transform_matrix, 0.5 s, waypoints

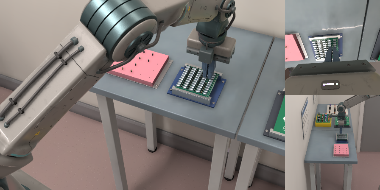R 651 -168 857, 0 0 -100, 15 -99 0, 3. Camera -48 -481 1651, 52 40 -76, 56 -83 -5
matrix: 0.989 0.150 0.001 0.651 0.150 -0.989 0.001 -0.168 0.001 -0.001 -1.000 0.857; gripper: 0.003

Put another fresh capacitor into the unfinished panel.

matrix: 0.989 0.150 0.001 0.651 0.150 -0.989 0.000 -0.166 0.001 0.000 -1.000 0.852; gripper: 0.000
